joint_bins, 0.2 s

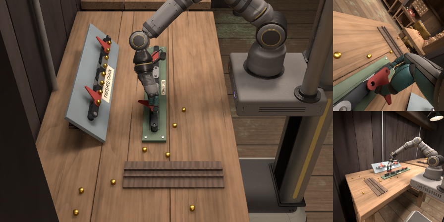R joints 12 44 32 89 19 55 -104, 468 193 67, 0 0 -100, -26 96 0, 36, tips 13 6 105, 12 70 105, 5 38 53. Torso joints 580. Base. Camera 425 1235 984, 0 -74 -67, -100 0 0

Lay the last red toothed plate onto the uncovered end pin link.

127 130 128 127 127 127 127 64 128 128 128 128 128 128 128 128 127 128 128 128 128
